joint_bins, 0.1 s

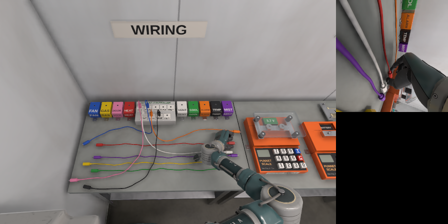R joints 68 71 -107 98 4 -64 53, 510 -507 11, 1 -80 -60, 100 2 0, 13, tips 14 27 124, 15 66 125, 6 44 74, -10 41 66, -21 39 59. Torso joints 687. Base. Camera 114 -176 910, 54 -2 -84, -2 -100 1

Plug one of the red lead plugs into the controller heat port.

128 128 128 128 128 128 128 27 128 130 128 128 126 128 128 128 128 128 128 128 128 128 128 128 128 128 128
